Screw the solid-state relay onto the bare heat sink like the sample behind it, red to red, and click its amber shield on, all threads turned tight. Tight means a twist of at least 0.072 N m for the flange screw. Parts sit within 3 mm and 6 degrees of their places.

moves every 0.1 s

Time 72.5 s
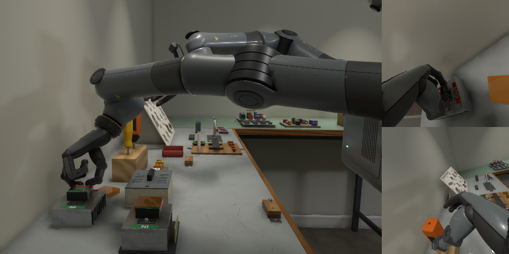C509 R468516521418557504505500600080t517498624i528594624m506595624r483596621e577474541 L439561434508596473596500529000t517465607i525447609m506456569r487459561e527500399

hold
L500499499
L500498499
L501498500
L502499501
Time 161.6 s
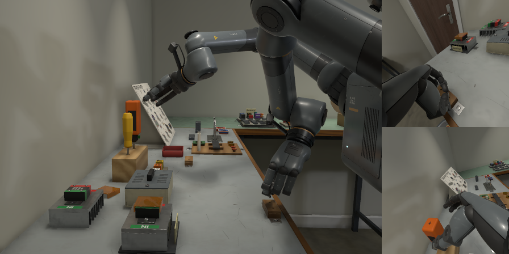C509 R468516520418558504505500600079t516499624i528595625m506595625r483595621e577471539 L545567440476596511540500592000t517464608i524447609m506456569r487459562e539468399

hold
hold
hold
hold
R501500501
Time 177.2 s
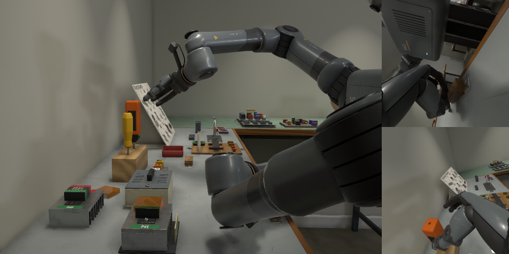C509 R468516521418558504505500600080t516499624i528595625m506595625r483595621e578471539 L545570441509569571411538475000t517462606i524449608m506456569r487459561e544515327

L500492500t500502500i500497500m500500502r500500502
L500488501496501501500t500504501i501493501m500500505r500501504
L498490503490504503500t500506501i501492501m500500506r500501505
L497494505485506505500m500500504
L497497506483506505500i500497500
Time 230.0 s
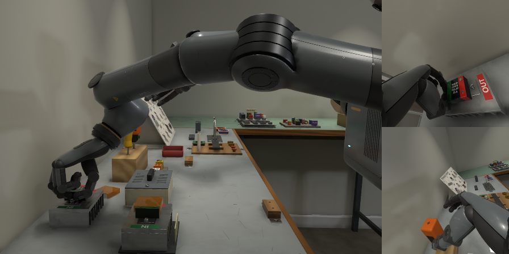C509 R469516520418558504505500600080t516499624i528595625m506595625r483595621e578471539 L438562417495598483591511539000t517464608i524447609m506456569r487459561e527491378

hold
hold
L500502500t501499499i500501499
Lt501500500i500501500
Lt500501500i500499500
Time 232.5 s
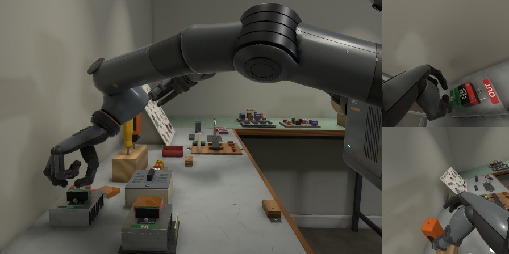C509 R469516520418558504505500600080t516499624i528595625m506595625r483595621e579471539 L438555417495598483591511539003t517468608i525440609m506457573r487460565e528488377

L500496500m500500502
L500499500
Lr500500501
hold
hold
L500499501506501500500t500506500i500495500m500500501
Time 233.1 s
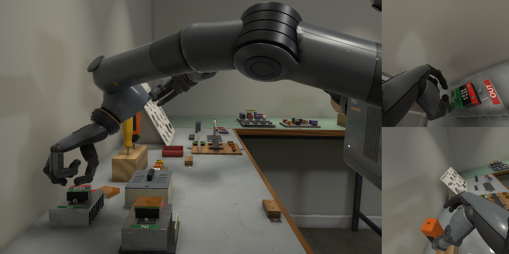C509 R469516520418558504505500600080t516499624i528595625m506595625r483595621e578471539 L438554417495599484592511539003t517468608i525440609m506457574r487460567e528487377

L501499502513502501500t500511501i501489500
L501498502516503501500t500516500i501484500
L501498502516503500500t500514505i501482506
L501499503516503500500t500517512i501482513e504500477
L501499504516503501500t500513512
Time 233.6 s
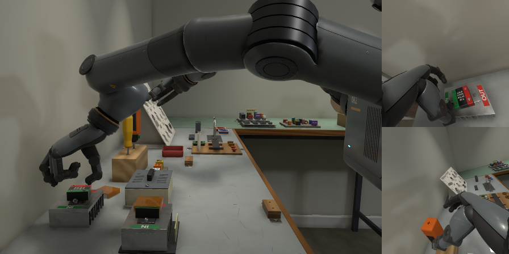C509 R469516520418558504505500600080t516499624i528595625m506595625r483595621e579471539 L438554419493599513593501536037t517489616i527415619m506457575r487460567e529487365

L501498503516503501500
L502499502516503501500
L501499502516503501500
L501499503515503500500
L500499502509502500500
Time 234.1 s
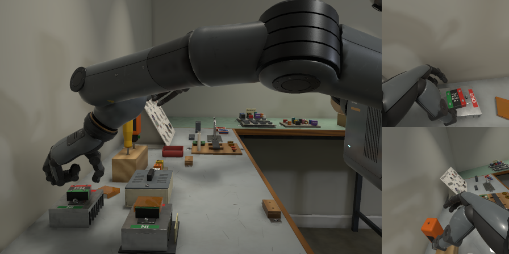C509 R469516520418558504505500600080t516499624i528595625m506595625r483595621e579471539 L439553421493591540595494530044t517495621i527412622m506457575r487460567e531491353

hold
hold
hold
hold
hold
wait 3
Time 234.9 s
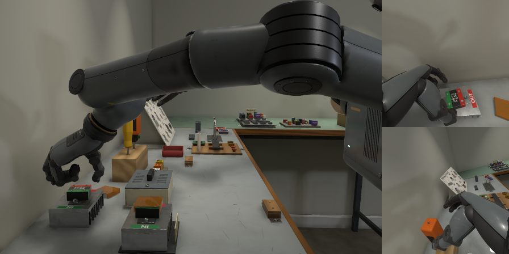C509 R469516520418558504505500600080t516499624i528595625m506595625r483595621e579471539 L438553422493591541595494529044t517495621i527412622m506457575r487460567e531491352

hold
hold
L500505502t500496494i500505493
L500511504501500500500t500495493
L500514506t500496493i500505493
L500513506t500496493i500504493
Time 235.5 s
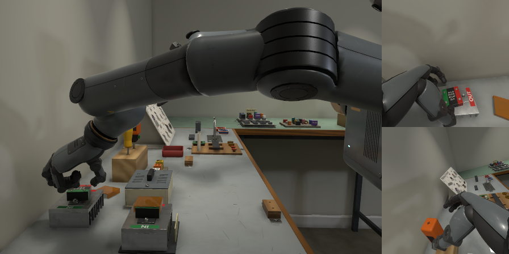C509 R469516520418558504505500600080t516499624i528595625m506595625r483595621e579471539 L438558424493591542595493529036t517490614i527418615m506457575r487460567e531493353

L500511505500501500500t500496494i500505494
L499509503t500495495i500505495
L500505502t500495497i500505498
L500501501t500495499
Lt500501500i500505500
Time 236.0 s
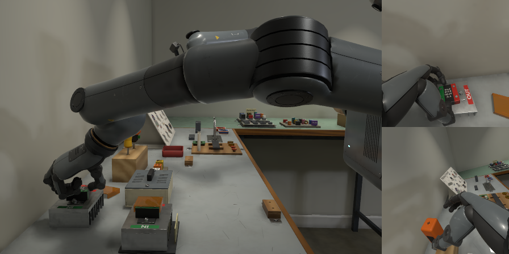C509 R469516520418558504505500600080t516499624i528595625m506595625r483595621e579471539 L438561425494591542596493528026t517483608i527425609m506457575r487460567e530495355

Li500505500
Li500505500
Lt500500499i500501500
Lt500496499i500501499m500500499r500500499
Lt500495499i500502499m500500497r500500497
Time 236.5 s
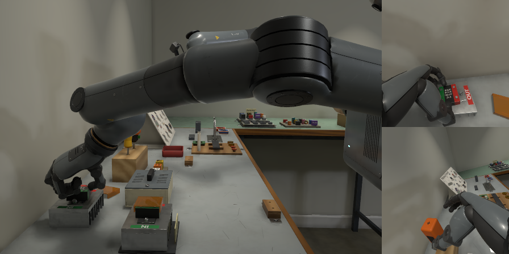C509 R469516520418558504505500600080t516499624i528595625m506595625r483595621e578471539 L438561425494591542596493528025t517484608i526429609m506457575r487460567e530495355

Lt500495499i500503499
Lt500496499i499505499m500500497r500500497
Lm500500497r500500497
Lm500500497r500500497
Lm500500497r500500497
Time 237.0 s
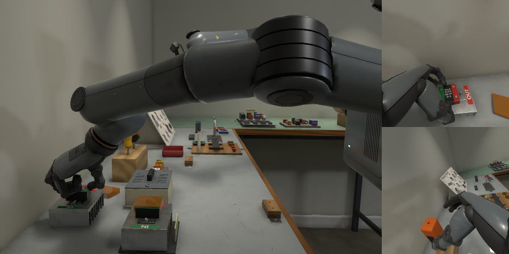C509 R469516520418558504505500600080t516499624i528595625m506595625r483595621e579471539 L438560425494591542596493528023t517482608i526428609m506457570r487460561e530495355

hold
Lm500500497r500500497
Lt500496499i499506498m500500497r500499498
Li499507498m500500497r500499498
Lt501495498m500500497
Lm500499498r500499499
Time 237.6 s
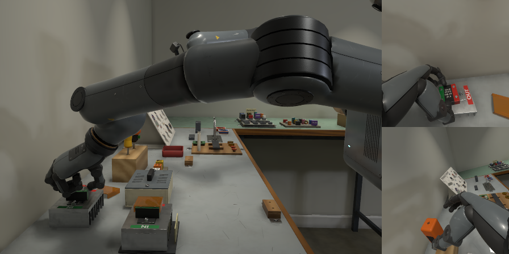C509 R469516520418558504505500600080t516499624i528595625m506595625r483595621e579471539 L438560425494591542596493528023t517482608i526429609m506456565r487459558e530495355

L499501500500501500500r500499499
L499501500500502500500m500499499r500499499
L499501500500502500500
L499501500500502500500
L499501500500502500500
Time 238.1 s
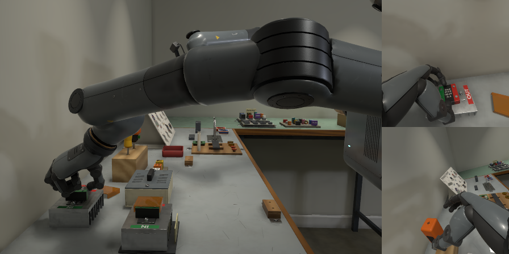C509 R469516520418558504505500600080t516499624i528595625m506595625r483595621e579471539 L438560425495591542597494525024t518482608i526429609m506455563r486458557e530496354

L498501500500502500500
L498501500500503500500
hold
L499501500500502500500
L499500500500502500500
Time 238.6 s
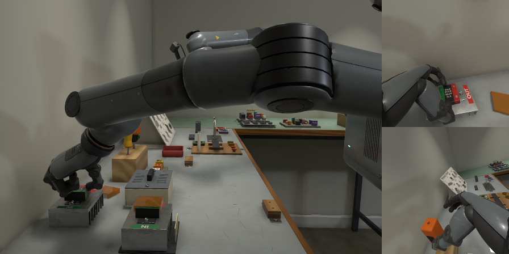C509 R469516520418558504505500600080t516499624i528595625m506595625r483595621e578471539 L437561425497591542598494521024t518482608i526428609m506455563r486458557e530497354

hold
L500501500501501500500
hold
hold
hold
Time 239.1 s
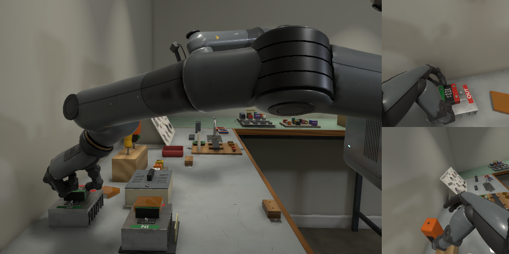C509 R469516520418558504505500600080t516499624i528595625m506595625r483595621e579471539 L437561425497590543598494520024t518482608i526428609m506455563r486458557e530498353

hold
hold
L500500500
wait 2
L500500500500501500500
hold
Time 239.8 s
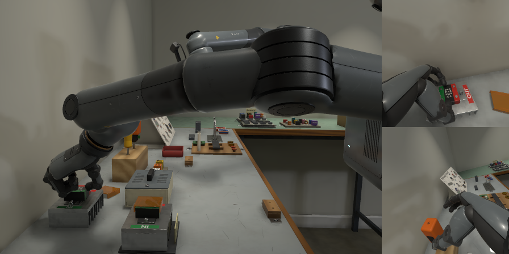C509 R469516520418558504505500600080t516499624i528595625m506595625r483595621e579471539 L437561425497590543598494519024t518482608i526428609m506455563r486458557e530498353

L499500499500501500500
hold
L500500500
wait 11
Lt500497499i500504499
Lt500501500i500501500
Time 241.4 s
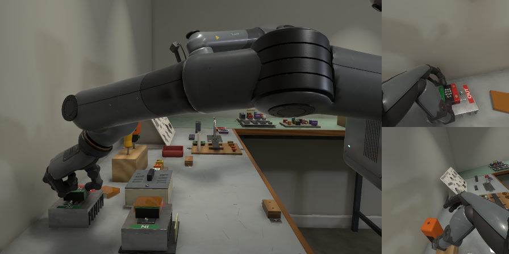C509 R469516520418558504505500600080t516499624i528595625m506595625r483595621e579471539 L437560425498590543598494518024t518482608i526428609m506455563r486458557e530498353

Li500499500
Lt500502500i500498500
Lt500503500i500497500
Lt500503500i500496500m500500501
Lt500508507i501491505m500501505r500501505
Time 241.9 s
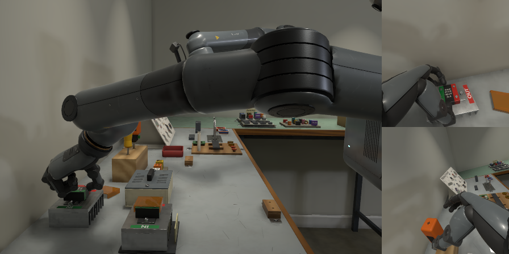C509 R469516520418558504505500600080t516499624i528595625m506595625r483595621e579471539 L437561425498590543598494518029t518485608i527425610m506455564r486458557e530498353

Lt500505505i501491506m500502507r500502506
Lm500501508r500502507
Lt500501501i500498502m500500506r500501505
Lm500499504r500500504
Lm500499503
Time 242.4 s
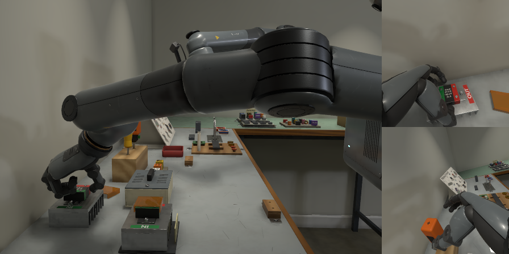C509 R469516520418558504505500600080t516499624i528595625m506595625r483595621e579471539 L437561425498590543598494518037t517490614i527417616m506456574r487460566e530498353

hold
Lm500500501
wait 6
R493505500t500504500i500496500m500495500r500496500 L500493500
R486510501 L501486498500501500500
R480515502i500496500m500495500r500495500 L506479488502505501500
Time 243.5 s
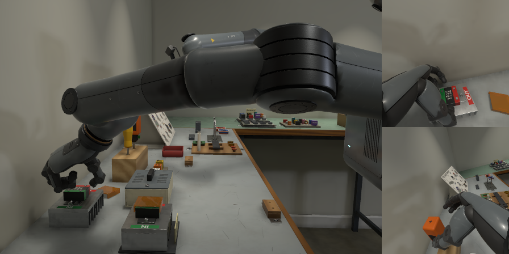C509 R465519521419558504505500600072t517502624i528591625m506591625r483592621e576472538 L438556424498590543598494516038t517490614i527417616m506456575r487460566e530497352

R477517501t500503500i500496500m500495500r500495500 L512478476505509502500
R477516500t500503500i500496500m500495500r500495500 L512487465509510503500
R479514500t500503500i500496500m500495500r500495500 L507499459511510504500
R483512501t500503500i500496500m500495500r500495500 L494505463509506504500
R488509501t500503500i500496500m500495500r500495500 L483505474507502503500
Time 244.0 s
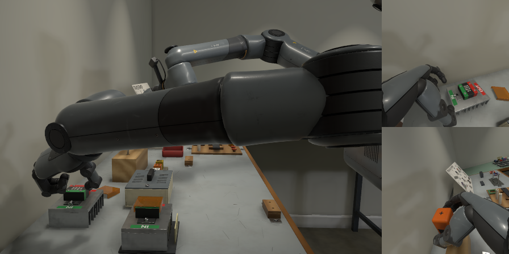C509 R453527520419558504505500600062t517506624i527586625m506584625r484584621e566476533 L440553406499583555600500502038t517491614i527417616m506456575r487460566e539504334

Rt500503500i500495500m500495500r500495500 L487503488504501501500
Rt500504500i500495500m500495500r500495500 L496501497
Ri500495500m500495500r500495500
R501499500t500504500i500495500m500495500r500495500
Rt500504500i500495500m500495500r500495500
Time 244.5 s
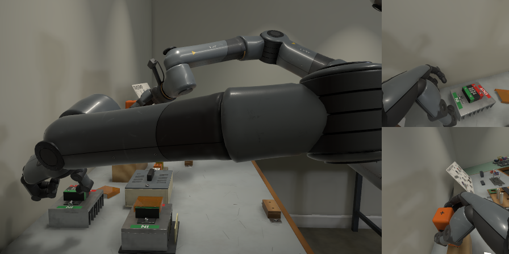C509 R453528521418558504505500600050t517511624i526578625m506576625r485577621e565476533 L438553404499582557600500501038t517491614i527417616m506456575r487460566e539508334

Rt500504500i500495500m500495500r500495500
Rt500504500i500495500m500495500r500495500
Rt500504500i499495500m500495500r500495500
Rt500505500i499495500m500495500r500495500
Rt500501500i499494500m500500499r500495500 L500500500
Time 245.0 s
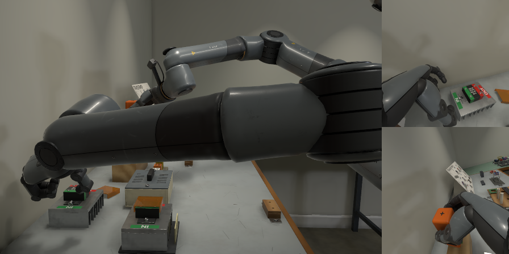C509 R453528521419558504505500600040t517515624i526571625m506571625r485571621e565476533 L437553404499582557600500501038t517491614i527417616m506456575r487460566e539508334

Ri499494500m500501500r500500499
Rt500508499i500496499m500497499r500498499
Rt502524495i499490497m500493498r500497499
R500499500t503538489i499483494m500489496r500496499
R500492500t504541487i498480493m500488496r500495499
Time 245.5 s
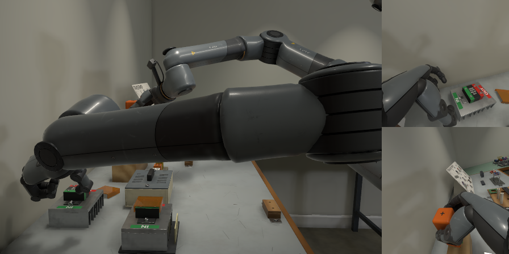C509 R453528521419558504505500600036t516517623i526569625m506570624r485570621e565476533 L437553404499582557600500501038t517491614i527417616m506456575r487460566e539508334

R500485500t504541487i498478493m500487496
R501478500t505540487r500494499
R502475499
R501469499
R500467500
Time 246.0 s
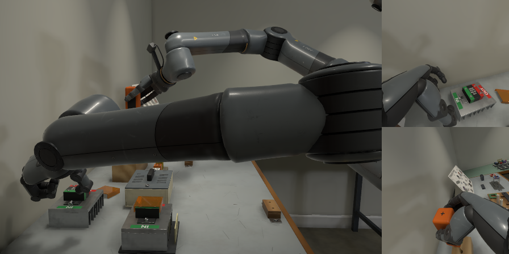C509 R453515521419558504505500600036t516517624i525569625m506569624r485570621e567473533 L437553404499582557600500501038t517491614i527417616m506456575r487460566e539508334

R501469500
R501475500e505491498
R501486499
R500495499
R500499500
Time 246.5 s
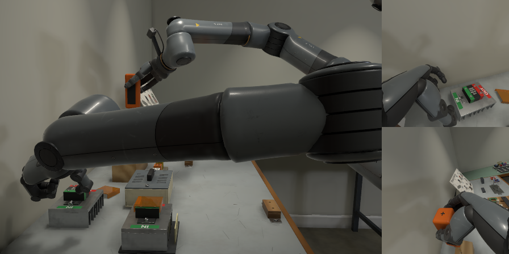C509 R453507521419558504505500600036t516517624i525569625m506569625r485570621e569470532 L437553404499582557600500501038t517491614i527417616m506456575r487460566e539508334

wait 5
L501499500
hold
hold
hold
L500499500t500500501i500499501m500500501
Lt499504504i500494505m500499511
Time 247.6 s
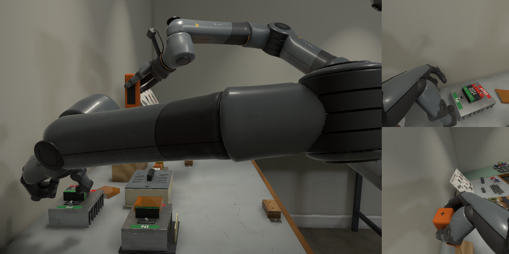C509 R453507521418558504505500600036t516517624i525569625m506569625r485570621e569470532 L437553404499582557600500501038t517491615i527416616m506456576r487460566e539508334

Lt499512508i501485508m500485534
Lt500518507i501484507m500463546
Lt500518503i501487503m500442537
Lm500455517
Li500495499m500473501
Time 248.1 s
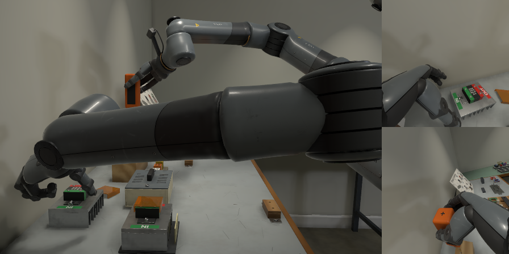C509 R453507521418558504505500600036t516517624i525569625m506569625r485570621e569470532 L437553405499582557600500501096t517512622i529396624m506402625r487460566e539508334

Rt506540486 Lm500488499
hold
hold
hold
hold
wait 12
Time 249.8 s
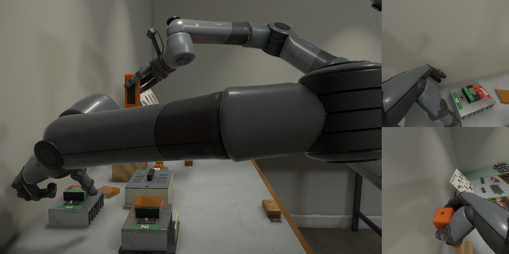C509 R453507521418558504505500600035t517517624i526569625m506570625r485570621e569470532 L437553405499582557600500501096t516513622i529393623m506393625r487460566e539508334

R504484497500498499500 L501510506t500490502i499508502m500503500
R507469493499496498500 L501521514t500488502i499509502m500505500
R512459485499493497500 L502528519i499508501
R517458479500489496500 L502530520500499500500t500493501i500504500m500505500
R518461470500486496500 L502525516t500495500i500503500m500505500
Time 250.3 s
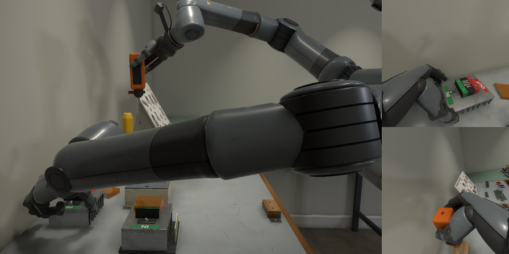C509 R458489513422562493491500600035t517517624i526569625m506570625r485570621e575466534 L438566413500582557600500501083t517501624i528404625m506400625r487460566e536512338

R517469463500484496500 L501515510t500501500i500504500m500505500e496503507
R510482456500483498500 L500507505t500501500i500504500m500505500e496500505
R503494451500483499500 Li500504500m500505500e498501502
R494503450500484500500e491497491 Li500498500m500505500
R488508451499485501500t504539487i498477492m500486495r500494498e486497488 Lm500505500
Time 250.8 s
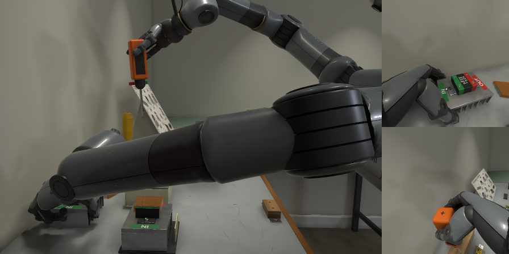C509 R461484488429564470462500592035t517517624i526569625m506570625r485570621e576464532 L438569415499582557600500502079t516502624i528406625m506407625r487460566e535513340

R484512452499487501500 Lm500505500
R482514454499488502500 Lm500505500
R479514455499489502500 Lt501485501i500506500m500506499r500500499
R478514455499490502500 Lt501470500i499514501m500513499r500500497
R477515456499491502500 Lt502457496i499520501m500519497
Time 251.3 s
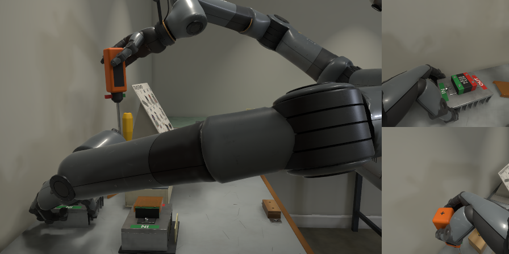C509 R451491464435562456444501583035t517517624i526569625m506569625r485570621e563466522 L438569415499582557600500502073t517498624i528408625m506410624r487459565e535513340

R476515457499491501500 Lt502460496m500520497r500500497
R475515457499490501500 Lt502460494i499520499m500521496r500500497
R475516457498491502500
R477517460498492502500e479513471 Lr500500497
R480518465499493502500
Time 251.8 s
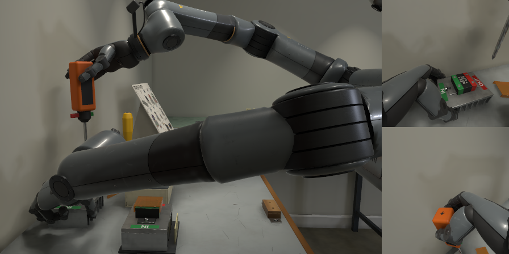C509 R437502438443559443430501571035t517517624i526569625m506569625r485569621e550472507 L438569415499582557600500502070t516497624i528409625m506411624r487459560e535513340

R488519480499496501500 L500500499i499518500r500500497
R496519494 L500501500
R500511502
R500503502 Li499519500r500499499
R500499501
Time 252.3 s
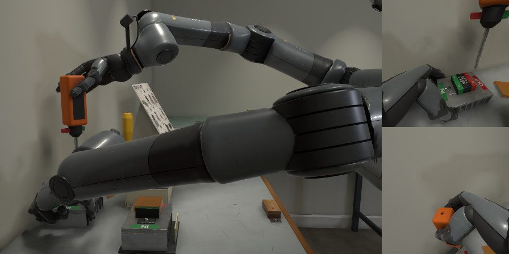C509 R435508434444558441428501570035t517517624i526569625m506569625r485569621e547476503 L437569415499582557600500502070t516497624i528409625m506411624r487459558e535513340

L501501500
Lt503461495r500499499
hold
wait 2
R504506500501500501500
R507513500501500502500
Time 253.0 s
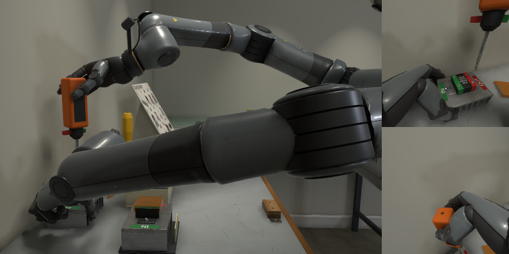C509 R436510434443558442428500570035t517517624i526569625m506569625r485569621e547476504 L437569415499582557600500502070t516497624i528409625m506411624r487458557e535513340

R507514500
R505512500501500501500
R503510501
R501508500
R501506500
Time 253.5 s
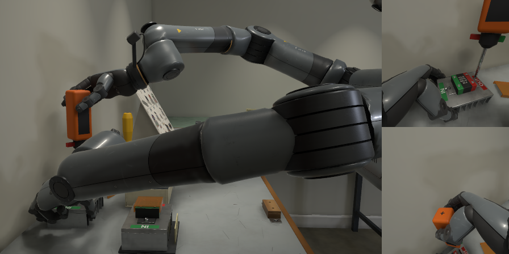C509 R438516434442558442428498570035t517517624i526569625m506569625r485569621e547477505 L437569415499582557600500502070t516497624i528409625m506411624r487458557e535513340

R501504500
R500502500
R500502500
hold
Rt502539487r500495499
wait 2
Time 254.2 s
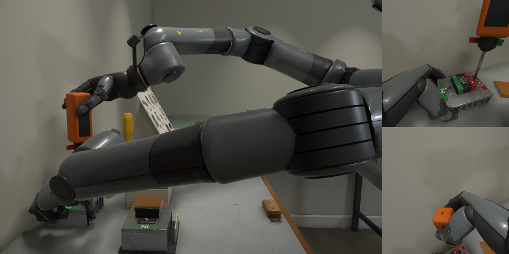C509 R438517434443558442428499570035t517517624i526569625m506569625r485569621e547477505 L438569415499582557600500502070t516497624i528409625m506411624r487458557e535513340

hold
R500503501
R500505501
R499506500
R499507500
hold
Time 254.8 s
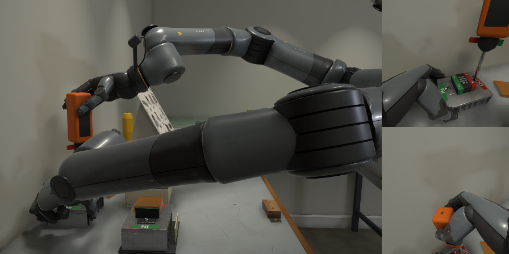C509 R438518434442557442428498570035t517517624i526569625m506569625r485569621e547477505 L438569415499582557600500502070t516497624i528409625m506411624r487458557e535513340

hold
hold
hold
R498507500
hold
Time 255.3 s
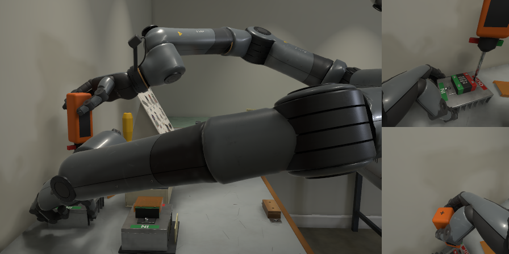C509 R438518434442557442428498570035t517517624i526569625m506569625r485569621e547477505 L438569415499582557600500502070t516497624i528409625m506411624r487458557e535513340

R499507500
hold
hold
hold
hold
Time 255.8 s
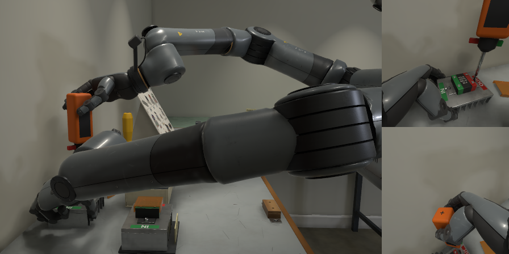C509 R439518434442557442428498570035t517517624i526569625m506569625r485569621e547477505 L438569415499582557600500502070t516497624i528409625m506411624r487458557e535513340

hold
hold
R499507500
hold
Lt504461495m500521497r500499500
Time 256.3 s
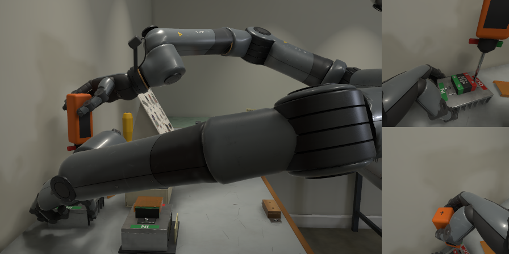C509 R439518434442557442428498570035t517517624i526569625m506569625r485569621e547477505 L438569415499582557600500502070t516497624i528409625m506411624r487458557e535513340

hold
hold
Rt501539487m500486494
hold
hold
